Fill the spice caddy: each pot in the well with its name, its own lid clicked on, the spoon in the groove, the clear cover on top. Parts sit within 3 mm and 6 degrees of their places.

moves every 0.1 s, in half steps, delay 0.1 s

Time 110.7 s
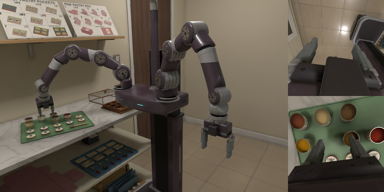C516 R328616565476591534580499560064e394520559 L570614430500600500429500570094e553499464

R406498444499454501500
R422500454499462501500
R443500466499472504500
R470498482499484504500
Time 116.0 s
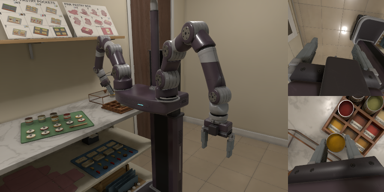C516 R430611665542591503507500400047e429505628 L570614431500600500429500570094e553499464

hold
hold
hold
R523502500500502500500
R548506500
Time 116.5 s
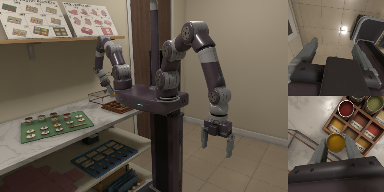C516 R431611666542591503507500400047e430505628 L570614431500600500429501570094e553499464

R558510501
R552516501500500500500
R533526501
R511532500
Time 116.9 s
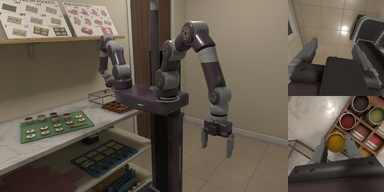C516 R442615666542591502506500400047e435506631 L570614431500600500429500570094e553499464

R500534500
R499532499
R499530499
R499526499
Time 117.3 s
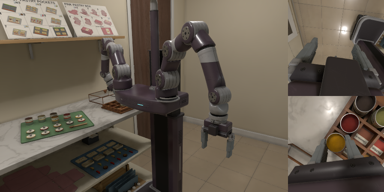C516 R443623666542591502506500400047e434512634 L570614431500600500429501570094e553499464

R499516499
hold
hold
hold
